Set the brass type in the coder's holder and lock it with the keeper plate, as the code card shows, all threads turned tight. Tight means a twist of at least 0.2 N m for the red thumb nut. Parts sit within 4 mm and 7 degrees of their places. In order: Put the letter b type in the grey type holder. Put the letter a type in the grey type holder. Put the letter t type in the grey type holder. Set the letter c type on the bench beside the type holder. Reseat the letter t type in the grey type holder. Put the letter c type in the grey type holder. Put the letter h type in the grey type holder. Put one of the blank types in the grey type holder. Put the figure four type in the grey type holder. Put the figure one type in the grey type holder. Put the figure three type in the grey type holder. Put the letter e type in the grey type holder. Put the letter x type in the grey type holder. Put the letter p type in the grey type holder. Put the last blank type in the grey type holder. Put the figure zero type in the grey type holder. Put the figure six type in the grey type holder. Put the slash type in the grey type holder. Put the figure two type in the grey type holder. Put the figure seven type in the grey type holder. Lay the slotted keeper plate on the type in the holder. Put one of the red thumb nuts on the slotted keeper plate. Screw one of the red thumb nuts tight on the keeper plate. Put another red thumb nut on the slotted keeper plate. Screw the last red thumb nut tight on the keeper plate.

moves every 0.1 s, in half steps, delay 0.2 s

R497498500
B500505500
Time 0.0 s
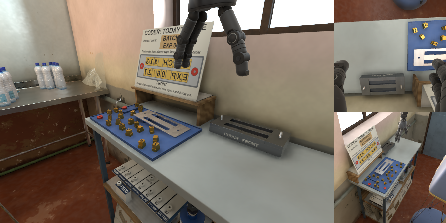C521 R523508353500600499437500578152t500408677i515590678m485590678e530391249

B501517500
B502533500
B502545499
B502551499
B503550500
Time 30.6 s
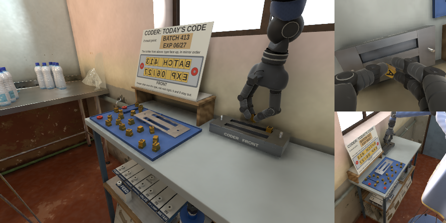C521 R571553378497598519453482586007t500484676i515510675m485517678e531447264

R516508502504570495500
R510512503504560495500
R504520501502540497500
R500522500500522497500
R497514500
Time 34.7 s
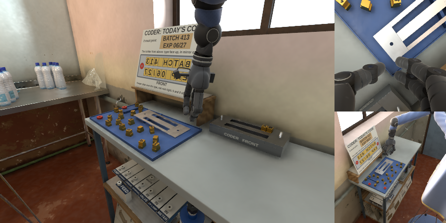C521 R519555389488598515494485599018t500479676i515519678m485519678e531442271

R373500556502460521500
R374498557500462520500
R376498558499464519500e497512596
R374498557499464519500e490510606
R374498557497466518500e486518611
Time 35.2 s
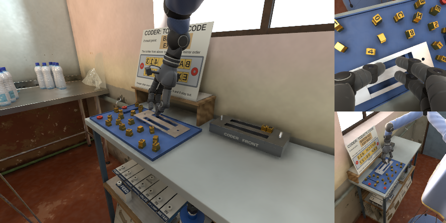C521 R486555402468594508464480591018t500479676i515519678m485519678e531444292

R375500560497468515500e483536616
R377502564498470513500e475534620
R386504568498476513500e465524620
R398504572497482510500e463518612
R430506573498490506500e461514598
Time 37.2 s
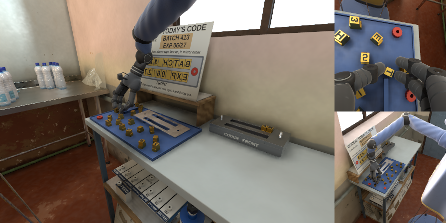C521 R439565437451586488436474572018t500479676i515519678m485519678e517456348

hold
hold
Rt500501500i500501500m500499500
Rt500504498i500499499m500497498
Rt500507497i500497499m500494498
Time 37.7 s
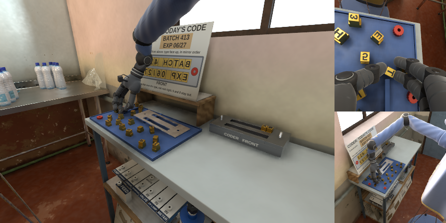C521 R439567437451586488436474572012t500482677i515516678m485517678e517458348

R497484500t500508496i500495498m500493497
R497462500m500492497
R511440491500504500500i500497499e510464475
R537426473503512500500t500506498m500491497
R567436452504520498500
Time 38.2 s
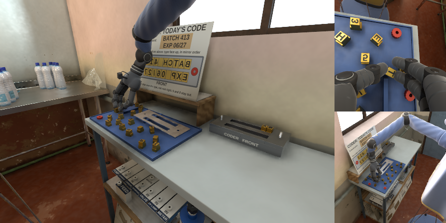C521 R440563437451586488436474572008t500484675i515512676m485517678e517456348

R591464435504526498500
R604488428506528499500e544504361
R608498426506530499500e539508355
R608498426504532498500e533512353
R607494427504534498500e523514356
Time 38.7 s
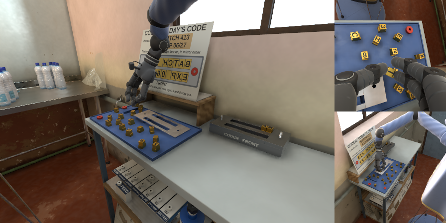C521 R459552424451587500450472582007t500484676i515511676m485517678e527450320

R606498426505534496500e514516359
R606498426505534494500e507514361
R607498424505536494500e498512363
R607496427505536494500e493510366
R607496427505536494500e487512375
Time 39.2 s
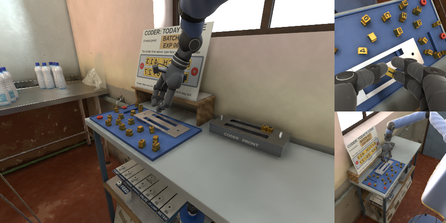C521 R491553403458588521479468592007t500484676i515511676m485517678e533453281

R606496426504534495500e483514384
R607498427504534495500e478512398
R609498431503532492500e478510408
R612496438503530492500e479510420
R614496445502528494500e482506440
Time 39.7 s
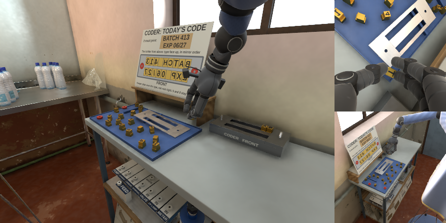C521 R518553386470589535505465594007t500484676i515511676m485517678e529456249

R619500458502524494500e489508465
R624496476502520494500e497502490
R620500498499514494500
R612500522
R595502537
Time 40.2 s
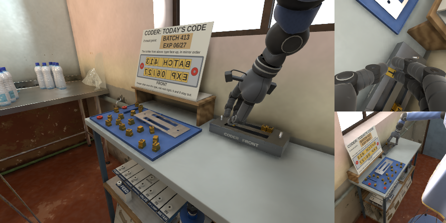C521 R554553373484589543526462589007t500484676i515511676m485517678e526457236

R576504538e519500569
R550512526e514502549
R522522514e508508530
R504522505
hold
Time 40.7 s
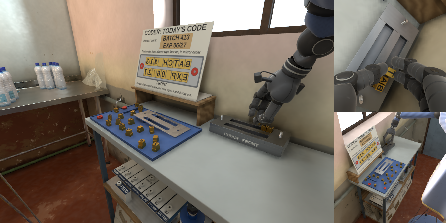C521 R575555380485589543527462589007t500484676i515511676m485517678e530457251

hold
hold
hold
hold
R502500497503502502500
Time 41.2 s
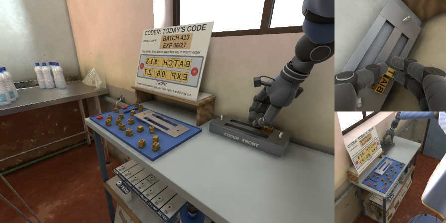C521 R575559381485589543527462589007t500484676i515511676m485517678e530458252

R506504495506504505500
R505506494505504504500
R500504497
R496502499
R496500499
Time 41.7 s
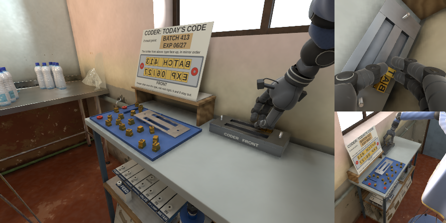C521 R577560380484588545530460587007t500484676i515511676m485517678e530460251

R497500500496500502500
R500500500491500509500t500505498m500490496
R502502504489502512500
R502502504489504512500
R500500503493502507500
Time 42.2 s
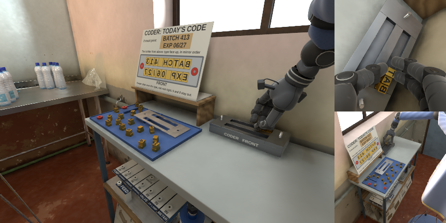C521 R577561380482588543531464588007t500484676i515511676m485517678e531460254

R500498500495502504500
R498498499497502500500
hold
hold
Rt500502499m500495498
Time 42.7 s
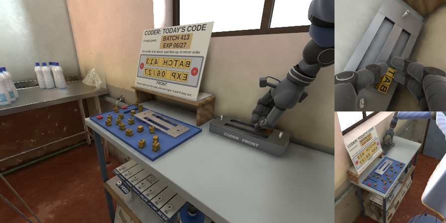C521 R577561380478590539535470589007t500485675i515511676m485517678e532459260

Rt500501500m500499500
R497488500500498500500t500498500i500502500m500502500
R494468501500496500500m500501500
R479458505498484499500
R456466510497464498500
R438484514495448496500t500498500i500504501m500501500e505464561
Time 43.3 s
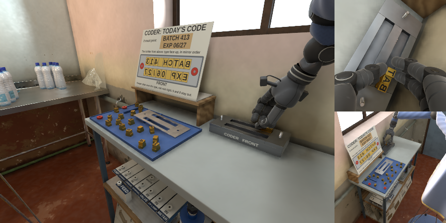C521 R577559380477590538534470589010t500483676i515512676m485519678e532458259

R427494516495440496500t500497501i500505502e504460572
R418496517495434496500t500497501i500506502
R415496518495430496500
R415496518496426495500i500503501
R415496518498422496500
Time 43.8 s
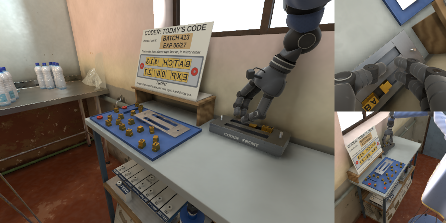C521 R561555383466591523490472596015t500480676i515517677m485519678e532448272

R414498517498418496500t500499500e490454599
R414498517497416493500e486452601
R413496518499414492500e481450597
R412498515500412493500e478452595
R414496517502410494500e475452586
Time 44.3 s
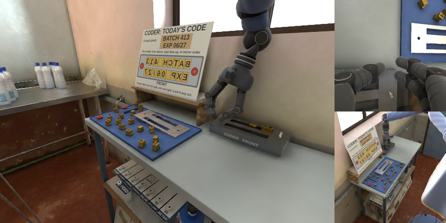C521 R540555386464593496429475566018t500479676i515519678m485519678e530437293

R412496515504408495500e474456580
R412496515504408495500e472456573
R413496514504406495500e469456569
R412498513504406498500e469458559
R411496514506406499500e470460552
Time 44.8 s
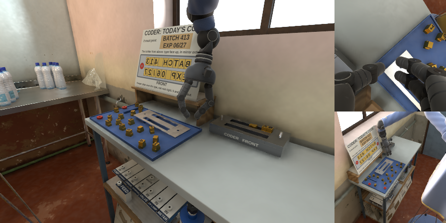C521 R518555390482595475403479490018t500479676i515519678m485519678e523423313

R412498513507408500500e472466546
R415496512506408502500e473464537
R414498509505408504500e474470536
R415498512505410504500e475472531
R415498512505410504500e478476526
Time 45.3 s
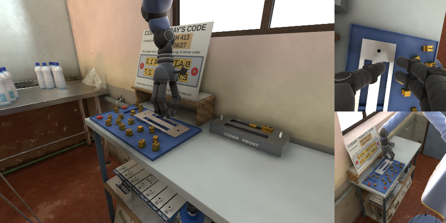C521 R496555393506597475445482418018t500479676i515519678m485520678e515411326

R416496510504412505500e481480523
R416496510504414505500e483482520
R416498510503418507500e486490519
R420498511503420507500e488492516
R429498510500424507500e491494513
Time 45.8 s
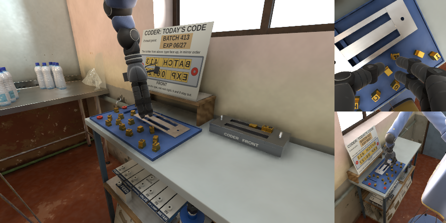C521 R474555396518598489524485404018t500479676i515519678m485520678e507404334

R437500509500428507500e494498508
R443504508500430507500e498504506
R454510506499434504500
R466518503499438504500
R478524504499448504500
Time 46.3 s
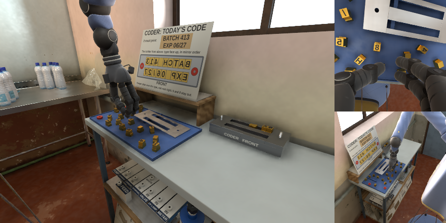C521 R456555399515599501581488442018t500479676i515519678m485520678e503401340

R489526502498462503500
R494518501499476502500
R497506500
Re505502494
R497498500500500500500
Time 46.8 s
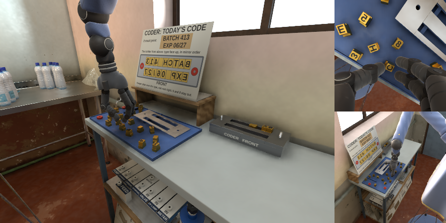C521 R451561399511599505597490479018t500479676i515519678m485520678e505406341

hold
hold
hold
R500510500500502500500
R501520498
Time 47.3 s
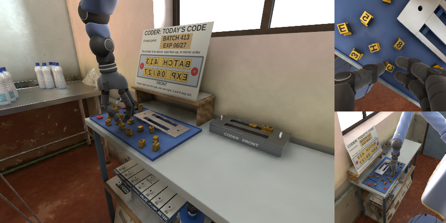C521 R451562400511599506598491482018t500479676i515519678m485520678e505406341

R500524500
R500520500
R497514500
R497508500t500504500i500496500m500495500
R497504500i500495500
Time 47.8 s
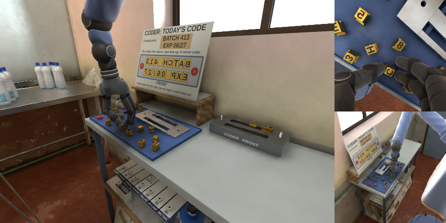C521 R452567399510599505598491481018t500479676i515519678m485520678e507410343

Rt500504500i500495500m500495500
Rt500501500i500499500m500499500
Rt500503499i500499499m500497498
Rt500506497i500497498m500494497
R497494500t500508497i500495498m500493497
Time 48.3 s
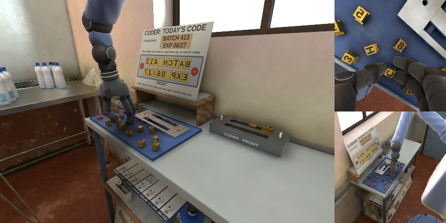C521 R452568400511599505598491481012t500482677i515515678m485517679e507412344

R496474499e498480486
R498452496500502500500i500497499m500492498e494462474
R506436482500508500500m500491497e498452454
R518436469500516500500t500506498i500498500e506454438
R540454469497530500500
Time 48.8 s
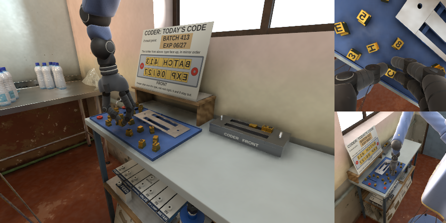C521 R452563399510599506598491481007t500484676i515511676m485517678e506407341

R560478482497546500500
R571492490496560499500
R575494492496566499500e517508466
R572494496496568499500e519512467
R572494496497572500500e519516467
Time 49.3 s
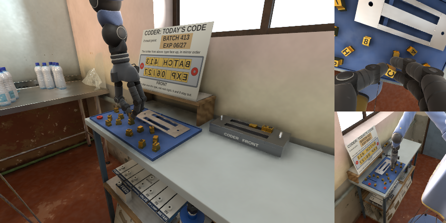C521 R464554393511599501586490450006t500484676i515509676m485517678e509401327

R572496493497576500500e520520465
R574496494496578502500e533544457
R575496495496582502500e544566450
R575496495496586502500
R574498494496588502500
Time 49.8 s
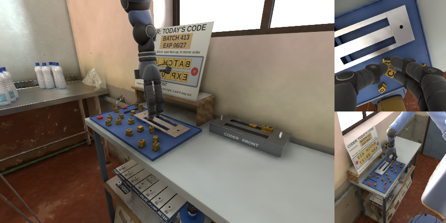C521 R486553391505599490529489405006t500484676i515509676m485517678e515406317

R572496496499588502500
R574496494499590502500e525538449
R575498492499592504500e523538445
R575498492500592503500m500490497e521542444
R575496492500592503500e520544438
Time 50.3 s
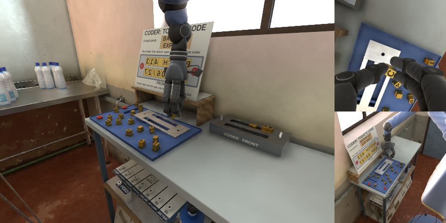C521 R506553390492599488450486415006t500484676i515509676m485517678e524419303

R575496492502594504500e519544437
R575496492503594502500e517544433
R572496493503594502500e514546433
R570496492504592501500e511544431
R570496492504590501500e508542434
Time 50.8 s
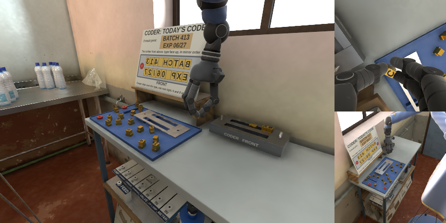C521 R527553388483599500403484483006t500484676i515509676m485516679e529429287

R570498492504590501500e506536445
R572496493504588501500
R572496493506586499500
R569496493504584498500
R566496494504580498500e502526474
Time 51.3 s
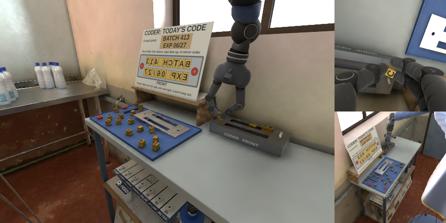C521 R545553387488598514417482553006t500484676i515509676m485516679e531438272

R561496495505576496500e500516483
R555496496504574495500
R548496495502570497500t500507498m500489496
R543500499502566497500
R534508497501560496500e504512515
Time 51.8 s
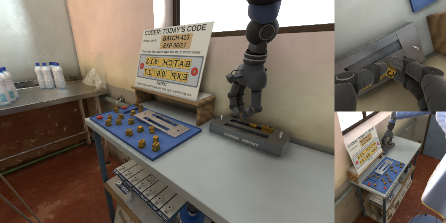C521 R564553385505598521480480596006t500484676i515509676m485516679e531444265

R524514500501554496500
R512520501501536496500
R502524501501518498500
R497514500501508498500
R497502500
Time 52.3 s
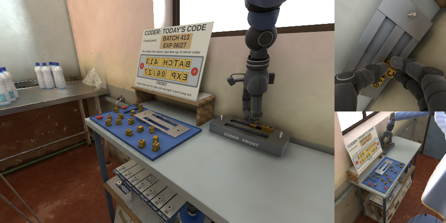C521 R572558385516597517524479595006t500484676i515509676m485516679e532447268

hold
hold
R500500497
R502504494498498499500
R502508494
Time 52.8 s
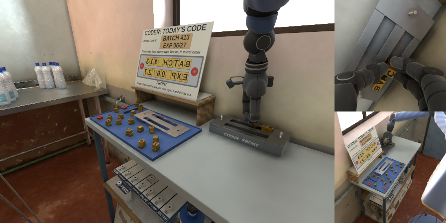C521 R572559385517597517526479594006t500484676i515509676m485516679e532449268

R500510497
R497508498
R495508496499500502500t500503499
R498510496495500504500
R501512498491500509500
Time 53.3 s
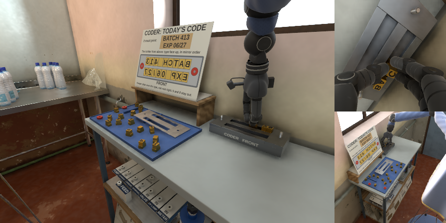C521 R573560384517597517525479595005t500487675i515509676m485518679e532449268

R502514501489502512500
R502516501488504513500
R502516501490504510500
R503516500494502505500t500504499m500488496
Rt500501501i500502501m500491498
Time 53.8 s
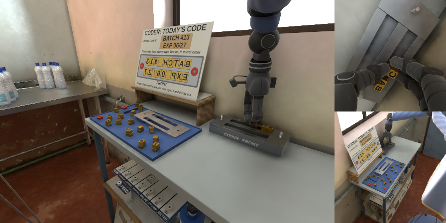C521 R573560384510599510527487595004t500488674i515509676m485519679e532449275

hold
hold
R501512498
R500508497
R496502499509498491500e500504470
R490498500517496483500
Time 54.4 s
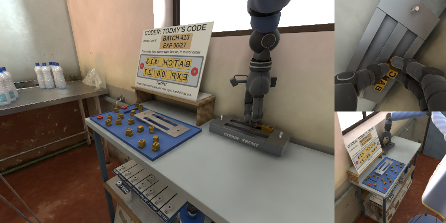C521 R573560384508599508528490595005t500487675i515510677m485519679e532448278

R486494499515498486500
R486494502
R491494506t500504499m500491497
Rt500505498i500499500
R496496499t500506497i500498499m500491497
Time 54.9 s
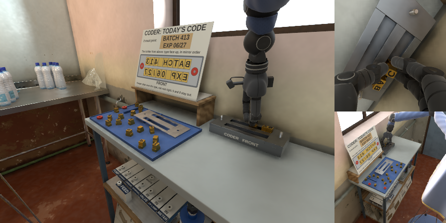C521 R572559385517597517525480595007t500485676i515510677m485518680e532449269

Rm500490497
Rt500506498
Rt500507498
R498498499500502497500t500508497i500498499m500489496
R501500496498504496500t500507497
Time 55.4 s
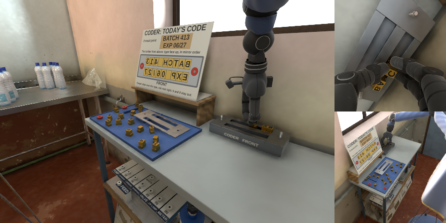C521 R572559385516597517525479594006t500486676i515509676m485518680e532449268

R502502494496504495500t500506498i500499500m500490496
R501504496t500504499i500501501
R498506496498502499500i500502501
R496506495t500503499m500490497
R498506496498500503500t500502499
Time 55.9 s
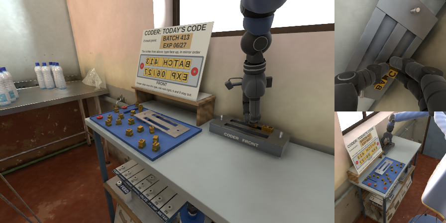C521 R572560384519597515527480594004t500487675i515508676m485519680e532449269

R501508498493500507500
R502510501490500510500
R502512504489502512500t500503499i500499500m500488496
R502512501490504510500t500504499i500498499m500486495
R502514501493504507500
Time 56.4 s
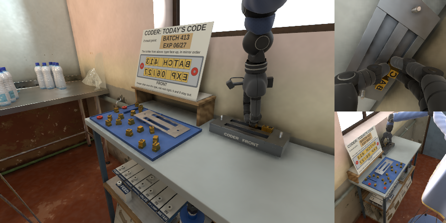C521 R573560384516598511528485595004t500488674i515509676m485520680e532448273

R501514498494502505500t500501500i500501500m500490497
Ri500502501m500490497
hold
hold
R500488497e497482508
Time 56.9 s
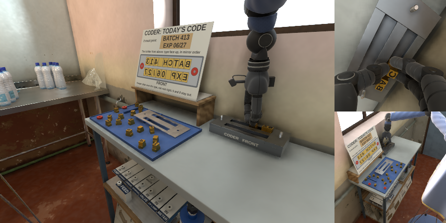C521 R573560384510599506531491595005t500487675i515509676m485519679e532448279

R493464493499496502500e493454500
R464454469500474500500t500504499e489448460
R429456438500446500500t500506498
R407476413500424500500i500499499m500490497
R403496410500412500500t500507497i500498499e483500384
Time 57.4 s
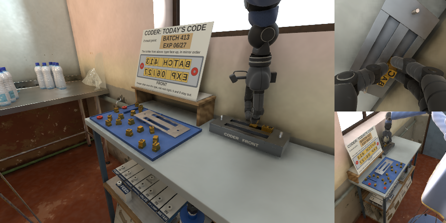C521 R571555382510599506524492597006t500485676i515510677m485518679e531440276

R412530421500408500500e486522401
R429552438499412502500t500508497i500498499m500488496e491540427
R455566463499432502500e498542462
R479566485499454502500e504536488
R492554497499476502500e505524504
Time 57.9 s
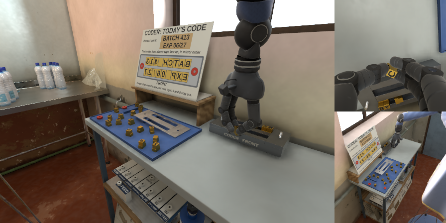C521 R549558361504599512450491586005t500486675i515508676m485518680e528442249

R497536498
R496514499
hold
R497498500
hold
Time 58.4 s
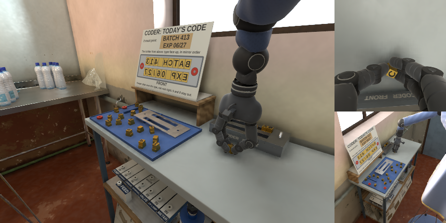C521 R547571358500599512433491574004t500486675i515507675m485518680e528447248

hold
Rt500506498i500500501m500489497
Rt500503499m500494498
Rt500499500i500500499m500499500
Rt500498500i500501500m500501500
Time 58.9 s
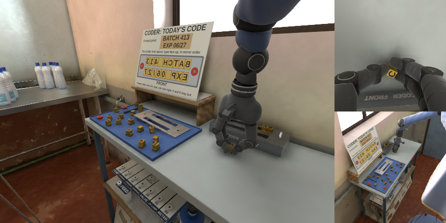C521 R547571358500599512433491574004t500486675i515507675m485518680e528447248

Rt500497500i500503500m500503500
Rt500496500i500505500m500504499
Rt500494500i500509501m500504499
Rt500493501i500509502m500502499
Rt500496501i500508502m500499499
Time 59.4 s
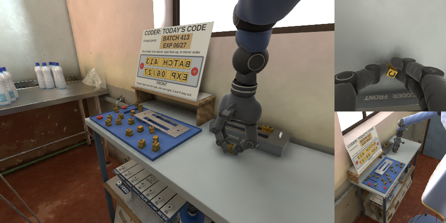C521 R547571359500599512433491574010t500483676i515510676m485521680e528447248

Ri500505502
Ri500503501
R497484500
R497462500i500502500
R504438508504502498500
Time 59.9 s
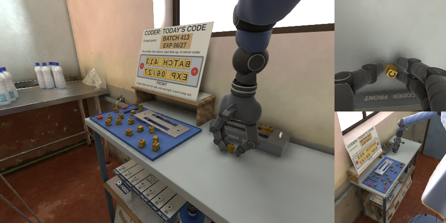C521 R547571359500599512433491574021t500478677i515519678m485522679e528447248

R517420525506506495500i500501500e495474496
R538428550509510491500t500496500i500504500m500503499e501476518
R558454577511514488500e510490544
R569480589512516487500m500503500e513502554
R568492587515516486500e512510551
